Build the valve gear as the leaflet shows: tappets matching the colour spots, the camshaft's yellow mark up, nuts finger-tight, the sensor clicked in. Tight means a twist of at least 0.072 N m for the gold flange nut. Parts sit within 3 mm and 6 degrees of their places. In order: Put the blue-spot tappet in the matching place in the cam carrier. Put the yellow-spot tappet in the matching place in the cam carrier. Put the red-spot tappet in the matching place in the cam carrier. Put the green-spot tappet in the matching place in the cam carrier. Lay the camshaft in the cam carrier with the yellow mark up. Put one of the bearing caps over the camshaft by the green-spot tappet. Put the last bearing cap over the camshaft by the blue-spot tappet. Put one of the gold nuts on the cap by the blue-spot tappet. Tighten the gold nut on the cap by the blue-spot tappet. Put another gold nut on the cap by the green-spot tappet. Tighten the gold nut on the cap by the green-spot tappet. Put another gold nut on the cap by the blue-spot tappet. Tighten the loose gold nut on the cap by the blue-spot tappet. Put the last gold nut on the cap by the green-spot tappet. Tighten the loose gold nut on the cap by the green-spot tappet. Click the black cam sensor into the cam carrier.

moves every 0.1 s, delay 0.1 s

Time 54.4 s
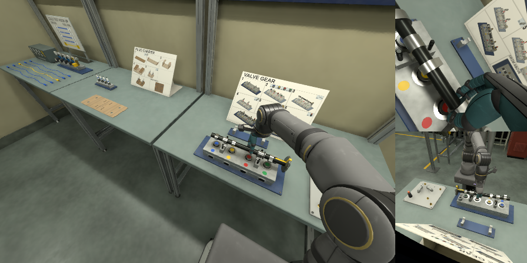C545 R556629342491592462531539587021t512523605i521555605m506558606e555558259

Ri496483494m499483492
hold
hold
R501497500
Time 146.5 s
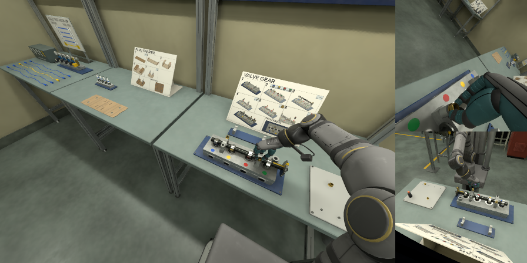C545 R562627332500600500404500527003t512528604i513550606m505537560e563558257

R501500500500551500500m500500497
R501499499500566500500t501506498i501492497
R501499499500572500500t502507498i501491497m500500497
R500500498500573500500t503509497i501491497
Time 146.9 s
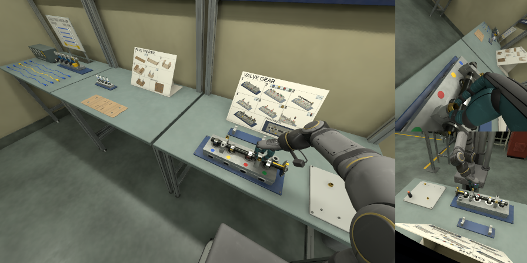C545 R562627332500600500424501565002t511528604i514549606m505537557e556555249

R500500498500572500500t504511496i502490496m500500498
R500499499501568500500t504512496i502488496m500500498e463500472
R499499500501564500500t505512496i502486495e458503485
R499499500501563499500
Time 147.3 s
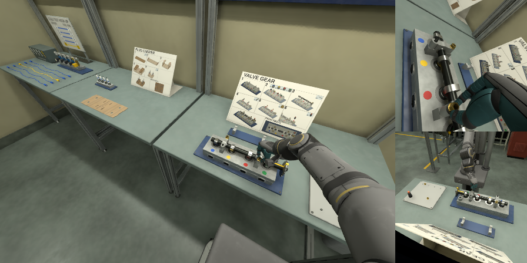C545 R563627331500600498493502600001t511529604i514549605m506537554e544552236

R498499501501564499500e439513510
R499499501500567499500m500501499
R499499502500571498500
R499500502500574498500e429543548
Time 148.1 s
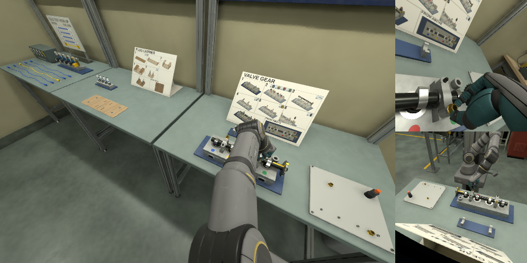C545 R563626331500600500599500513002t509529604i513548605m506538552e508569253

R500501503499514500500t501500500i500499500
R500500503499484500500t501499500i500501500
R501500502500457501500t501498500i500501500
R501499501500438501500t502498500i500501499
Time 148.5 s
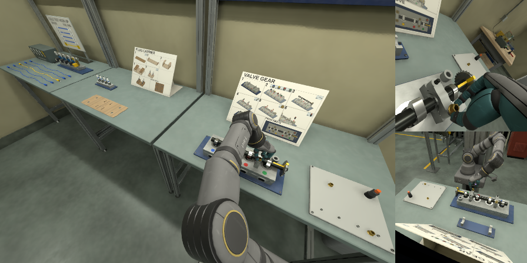C545 R563627331500600500599500485004t508527604i513550606m506538552e506575261

R501499500500429501500t502498500i500501499
R501499500500426500500t502495500i499506499m500499504
R500501500500427500500t502496500m500500504
R500503500500429500500t502498500i500504500m500499504
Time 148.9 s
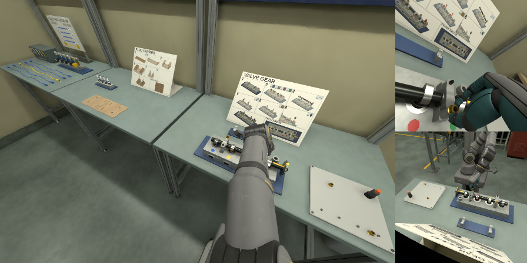C545 R563626332500600500584501554008t510524604i513552605m506538553e516561244

R501505500500434500500m500499505
R501505500500438500500m500500504
R502503501500440500500
R502500501501439500500t501500501m500500502
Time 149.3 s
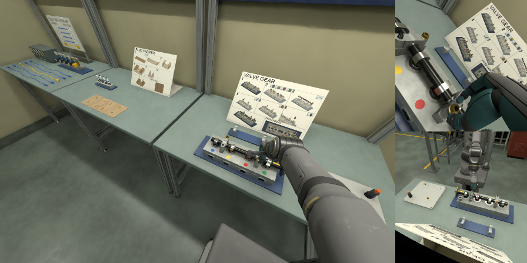C545 R562627331500600499525501597012t512522604i513556605m506537559e538553235

R502499501501436501500
R501498501502432501500
R501497501502428501500m499500502
R501497501501425501500
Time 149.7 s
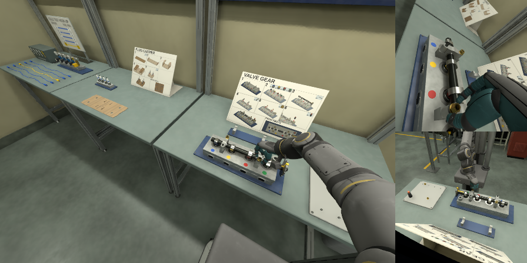C545 R562627331500600498458502591012t513522605i513556605m506537561e549553241

R502498500501433501500t500506500i500497501
R502499500500451501500
R502499499500472501500t500506500i500495500
R501499499500487500500t500506500i500493500
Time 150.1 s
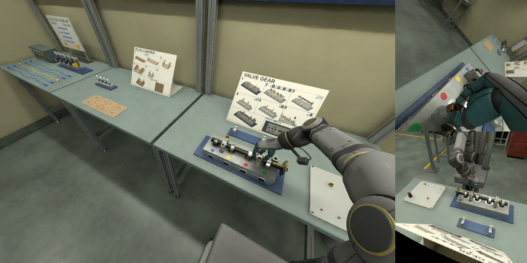C545 R562627332500600500407500538007t513526605i513555606m505537562e561557255

Rt500501500i501493500
hold
R501500500t500507498i501494498m500500499
Rt501514496i501490496m501500497
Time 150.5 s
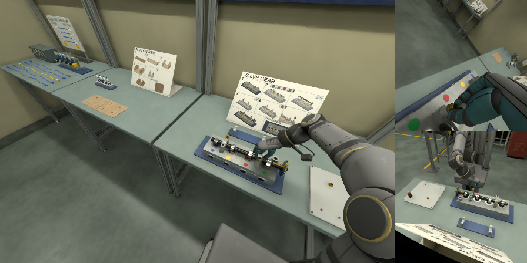C545 R562627331500600500404500527004t513527605i513550607m505537563e563558257

R502500500500503500500t501517494i502486494
R501500500500521500500m500500497
R500500500500543500500t501516494i503485494m500500497
R500499500500562500500
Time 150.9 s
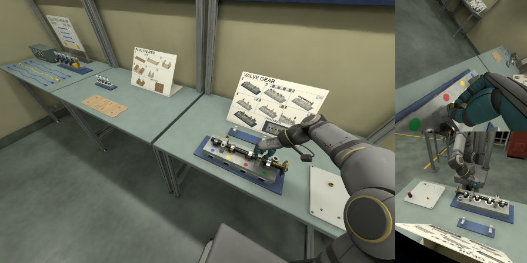C545 R562627331500600500405500532001t513529605i513550606m506537560e562558256

R500499500500571500500t502516495m500500497
R501500500500574500500
R501500499500574500500
R501499500501570500500t506516495i501487495m500500498e461499469
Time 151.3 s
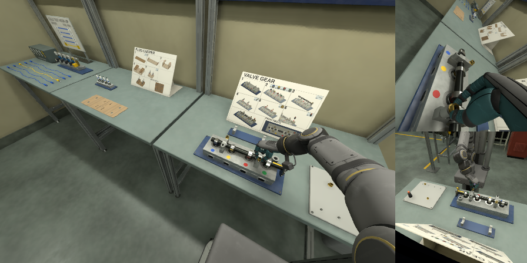C545 R562627332500600499450501586001t510529605i515549605m505537556e551553243

R501499500501565500500e456503481
R501498501501563499500
R500499501500565499500m500501498e433515508
R500499501500568498500
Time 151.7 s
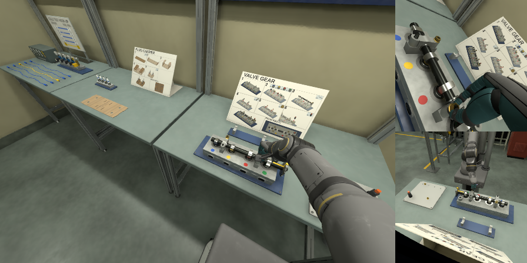C545 R562627331499600499522501597001t512529605i514549606m505537555e538553235

R501500501500572498500
R501502501499574498500
R501502501499575499500
R501502501499572499500
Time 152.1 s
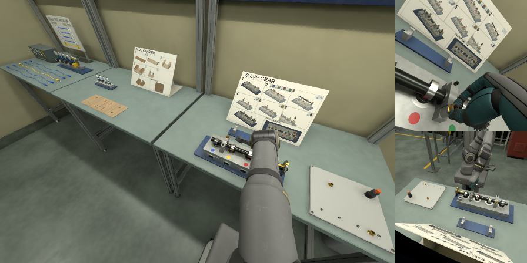C545 R562626331499600500584500555002t512529605i514549605m505538553e513562244

R501502501499563500500
R501501501499546500500t504510497i501492497
R501501501499519500500t501502500i500499500
R501500501499490500500t500499500i500501500
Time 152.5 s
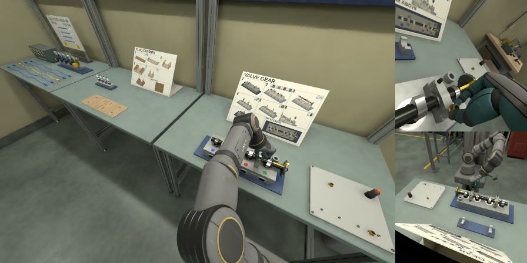C545 R563627331500600501599500486002t511529605i514549605m505538553e504577261

R501500501499461500500t501499500i500502500
R501499500499441500500t501499500i500502500
R501498499500430500500t501498500i500503500
R501498499500426500500t500494499i499506500m500499502
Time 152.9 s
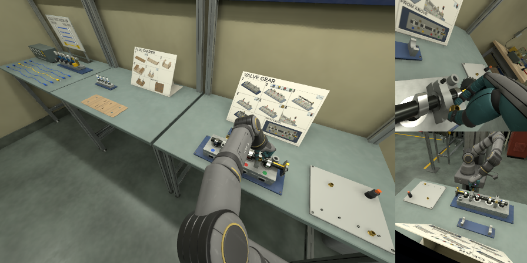C545 R563626332500600500599500512006t512526605i514551606m505538553e505572254

R500499500500425501500i499504500m500499503
R500502500500427501500t500497499m500499506
R501505500500432500500t501500500m500500504
R502506500500437500500m500500502
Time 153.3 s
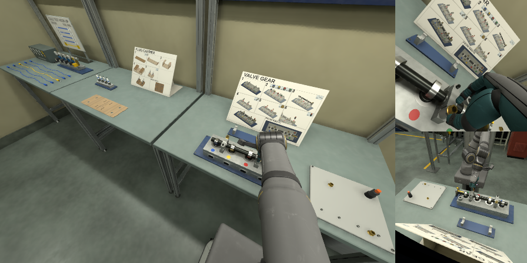C545 R562625332499600500559500581013t512521605i513556606m505537556e526556237

R502504500500438500500m500500502
R502501501500436500500
R501499501501432500500
R501498502502429501500m500500502
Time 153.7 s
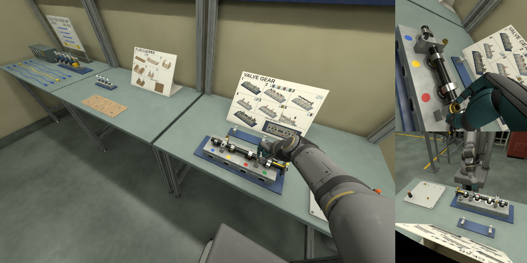C545 R562627331500600498502502600012t513522605i513556606m505537559e544552237

R501498502502426501500
R501498501501425502500m500500502
R502498500501435501500t500506500i500494500m500500502
R503499499500453501500
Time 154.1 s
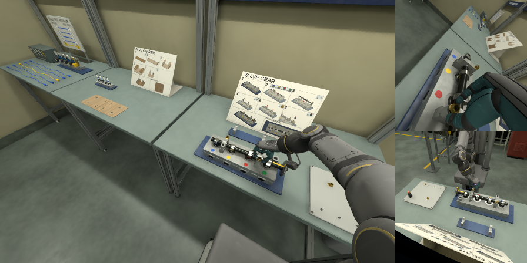C545 R562627332501600499424501565012t513522605i513556606m505537561e556554249

R502499499500473501500t500506500i501494500
Rt500506500
Rt500506499i500498499
Rt500504498i500494498
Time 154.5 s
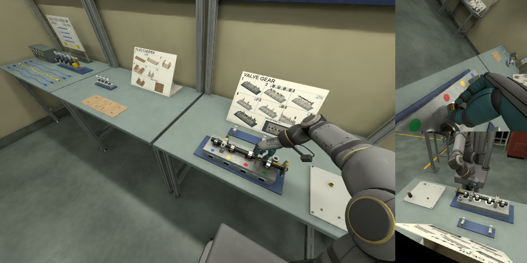C545 R562627331500600500404500528004t513528605i513551606m505537563e563558257

Rt501508497i502489497m500500498
Rt502513495i503484494m500500497
R501499500500504500500
R501499500500523500500t502514495m500500497
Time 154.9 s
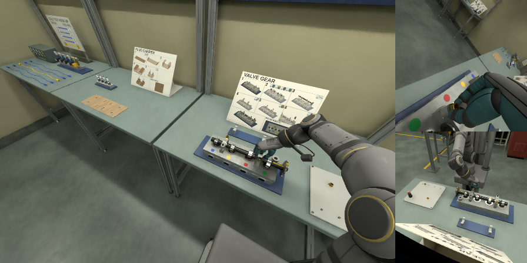C545 R562627331500600499404500527002t513529604i514550606m506537560e563558257

R501499500500545499500i502486495m500500497
R501499499500563499500
R501499499500571499500m500500497
R501499499500574500500
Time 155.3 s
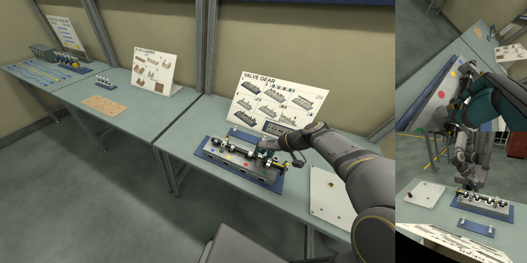C545 R562627331500600499427501568001t513529604i514549606m506537557e557555250

R501499499501574500500
R501499500501570500500m500500498e461498470
R500499500501565499500e456502482
R500498501501564499500
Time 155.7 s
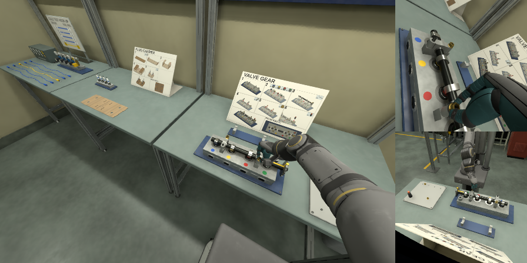C545 R563627331499600499498501600001t513529604i514550606m506537555e545552237

R500498501501566499500m500501498e432515509
R501498501501569499500
R501500501500572499500
R501502501499574499500
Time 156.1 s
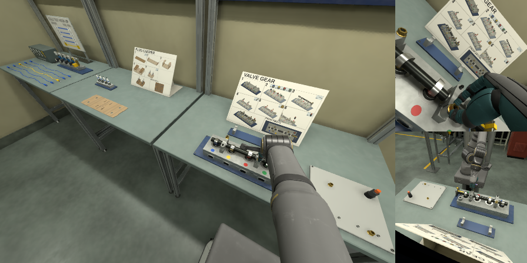C545 R562626331499600500557500582002t512529604i514549606m506538553e526556237

R501502501499575499500t504514496
R501502501499571499500
R501502501499562499500
R501502501499543500500t502508498i500493498
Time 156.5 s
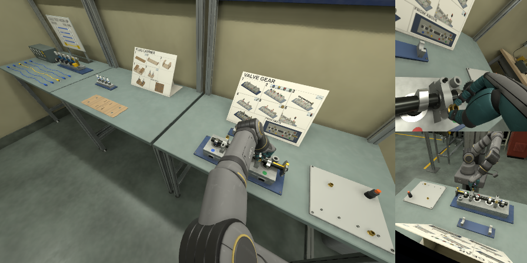C545 R563627331500600501599500515002t512528605i515548606m506538553e506571253

R501501501499516500500t500501500i500499500
R501501500499487500500t500499500i500501500
R501500500499459500500t501499500i501502500
R501499500499440501500t501499500i500503500
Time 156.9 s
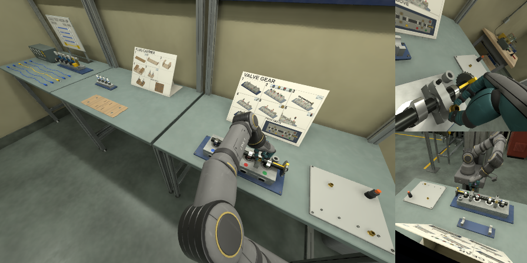C545 R563627331500600500599500489005t511526605i514549606m506538553e504577261

R501498500500430501500t501498499i500503500
R500499500500426500500t500495499i499506500m500499503
R500500500501425500500t501496499m500499506
R500502500501427500500i499503500m500498506
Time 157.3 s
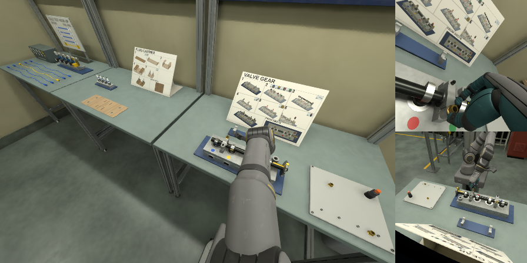C545 R563626331499600500586501552009t512524605i514553606m506538553e513563245

R501504500500432500500t501500500m500500506
R501505500500437500500m500500504
R502504500500438500500m500500502
R502501501500436500500t500501500m500500502
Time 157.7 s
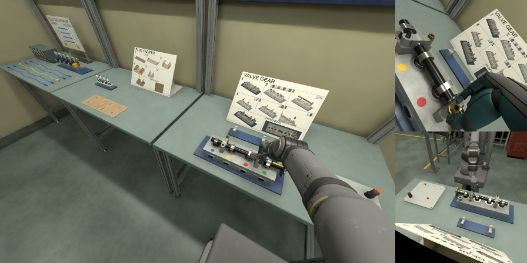C545 R562627331499600499517501599012t513522604i513556606m506536561e538553235

R502499501501432500500
R501498502502428501500
R501497501502426501500
R501497501501425501500i500498499
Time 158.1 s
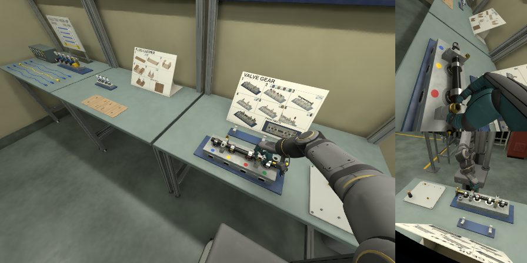C545 R562628331501600498454502589011t513522604i513556606m506536562e550553242

R502498500501437501500t500504500i500494499
R502499500500455501500i500495500
R502499499500475501500t500504500
Rt500504500i500501500
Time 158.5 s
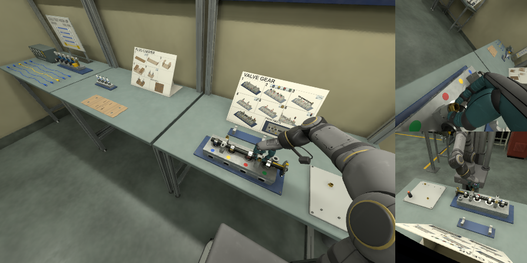C545 R562627331500600500407500536007t513525604i513552605m506536562e561557255

Rt500504500
R501499500t500504500
Rt500500499i500498500
Rt500505498i500493498m500500499
Rt501508497i501489497m500500497
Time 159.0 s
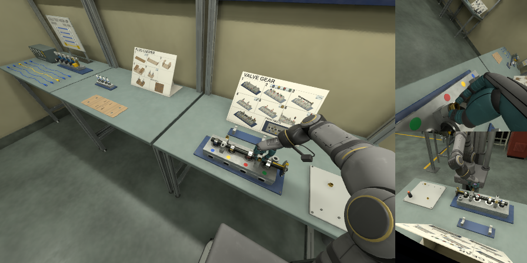C545 R563627331500600500404500527004t513528604i513553606m506536562e563558257

Rt501507498i501492498
R500499500500514500500m500500497
R500499500500537500500m500500497
R500499500500558500500
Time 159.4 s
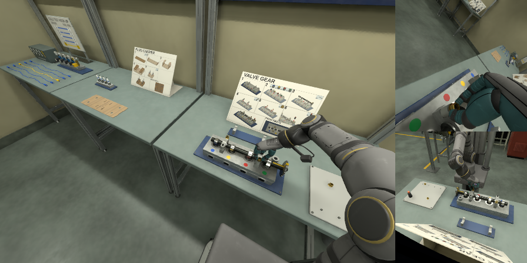C545 R562627331500600500406500533002t513529604i513551605m506536559e563558256

R501500500500570500500t500508498i501493498m500500497
R501500500500573500500t500510497
R501500500500574500500t501511497i501492497m500500497
R501499500500571499500t502512496i502490496
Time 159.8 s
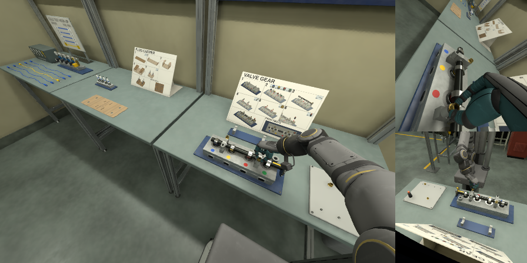C545 R562627331500600499453501588002t512529604i513550605m506537556e552553244

R501499500501567499500t502513496i502489496m500500498e460501477
R501498501501563499500m500501498e453505490
R501498501501563499500
R501499501501565499500e431519516
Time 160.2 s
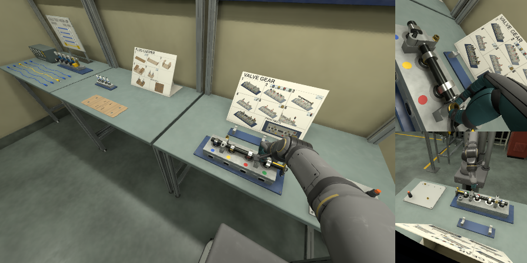C545 R562627331499600499525501597002t513529604i513551605m506537553e539553235

R501499501500569499500
R501501501500572498500
R502502501499575499500
R502502501499574499500
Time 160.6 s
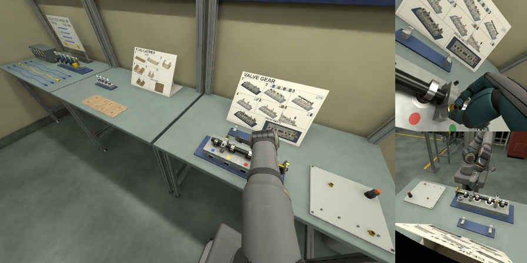C545 R562626331499600500585500553002t512529604i514550605m506538553e517560242

R501502501499567500500
R501501500499555500500t502510497i501492498
R501501500499530500500t501504499i500497499
R501501500499503500500t501500500i500501500
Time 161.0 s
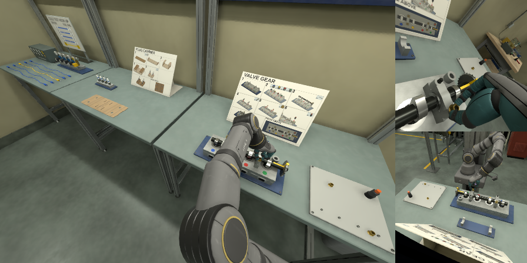C545 R563627331500600501599500485003t511528604i513549605m506538553e505574259

R501500500499472500500t501499500i500501500
R501499500500448501500t501499500i500502500
R501498500500433501500t501498500i500503500
R501498499500427500500t500497500i500504500
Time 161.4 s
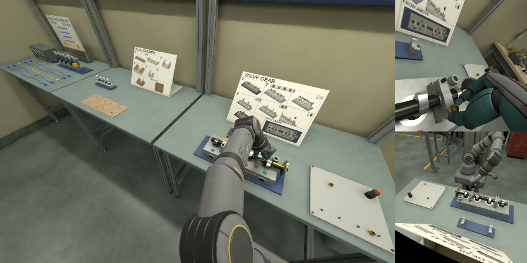C545 R563627331500600500599500514006t512526605i513551605m506538553e505572256

R500499500500426500500i500502500
R500501500500427500500
R500503500500431500500i500501500m500499504
R501505500500436500500t500499500m500500505
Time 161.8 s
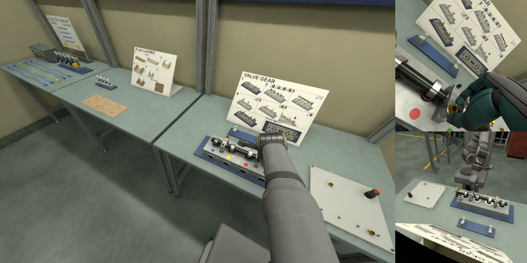C545 R562626331499600500566500575010t512523605i513554605m506538553e524557238

R502504501500439500500i499502501m499500506
R502502501500438500500m499500505
R502500501501435500500m500500502
R501499501502430501500m500500502
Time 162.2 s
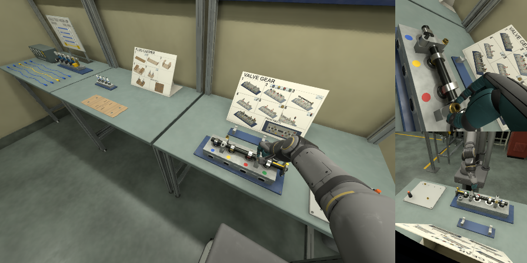C545 R562627331500600498493502600011t512523605i513556606m505537560e542552236

R501498502502427501500m500500502
R501497502501425501500
R502497501501428501500t501504500i501495500m500500502
R502498500500444501500t501506500i501493500
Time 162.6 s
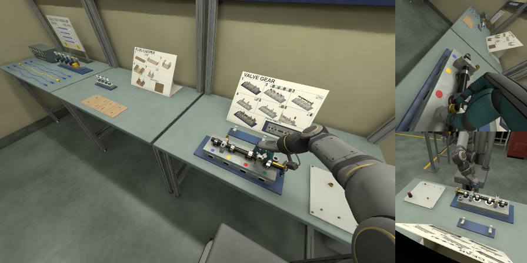C545 R562627332501600499424501565011t512523605i512556606m505537561e554554247

R502499499500463501500i501493500e516512526
R501499499500482501500t500505500i500493500
Rt500501500i500496499
Rt500506498i501491497m500500499
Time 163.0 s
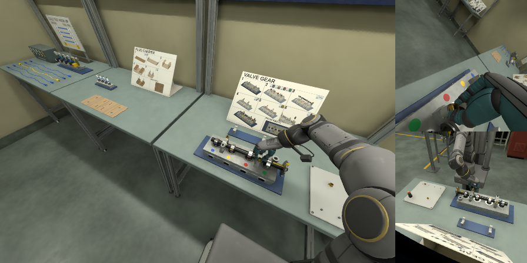C545 R562627331500600500404500529004t513527605i513551607m505537562e562558257

Rt501511496i502486495m500500497
R501500500500500500500t502514495i503484494
Ri503484494m500500497
R501499500500512500500t501506498i502491497m500500497
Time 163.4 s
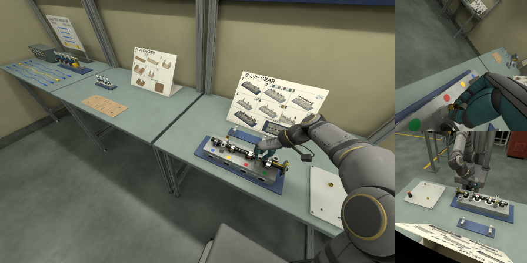C545 R562627331500600500404500527002t513529604i513550606m505537560e562558257

R501499500500534500500t501505498i501492497
R501499499500556500500m500500497
R501499499500568500500t501508498i501491497
R501500499500572500500t501509498i501490497m500500498
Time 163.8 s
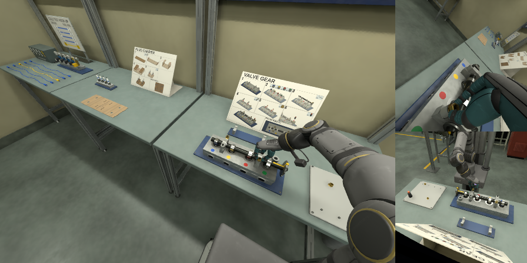C545 R562627331500600500420500560003t513527604i513549606m505537557e558556252

R501500499500571500500t501511497i501489496m500500498
R501499499500569499500t501512496i502487495m500500498
R501499500501565499500t502513495i503485494m500500498e464499475
R501499500501563499500t502512496m500501498e457503487
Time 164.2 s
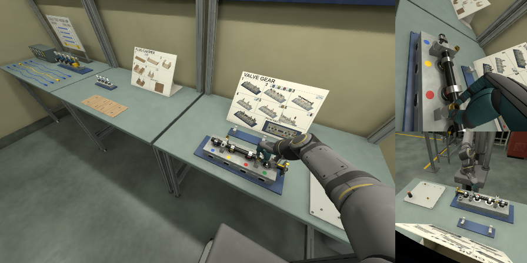C545 R562627331500600498486502599002t513529604i513550606m505537554e547552238

R500499500501562499500
R500499500501563499500e439513510
R500498501501566499500
R501499501500570499500e425533536
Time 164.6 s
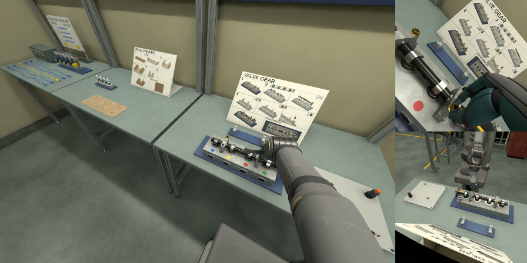C545 R562627331499600500552501585002t512529604i515549606m505538553e532554236

R501501501499573499500
R501502501499574499500
R500502501499570499500t503514495i501487495
R500502500499561499500
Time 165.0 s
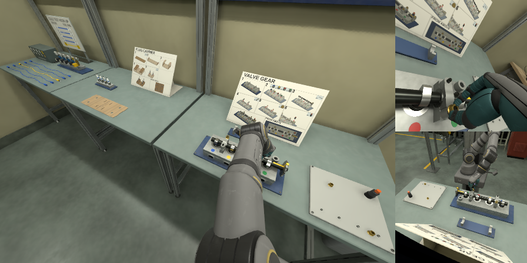C545 R563627331500600500597500523003t511528604i515548605m505538553e511565248

R500502500499540500500t502507498i500494498
R500501500499514500500t501500500i501500500
R501500500500484501500t500499500i501501500
R501500500500457500500t501498500i501501500
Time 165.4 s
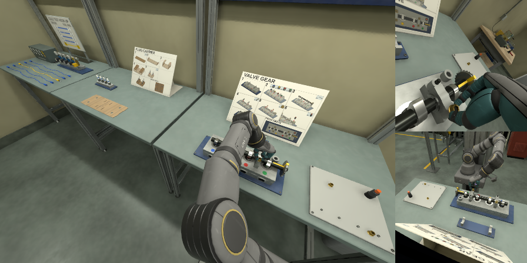C545 R563627331500600500598500482004t511527604i514549606m505538553e505575262

R501499500500438500500t500498500i500502500
R500499500500429500500t500497500i500503500
R500499500500426500500t500496500i499506500m500499504
R500501500500427500500t501497500m500498506
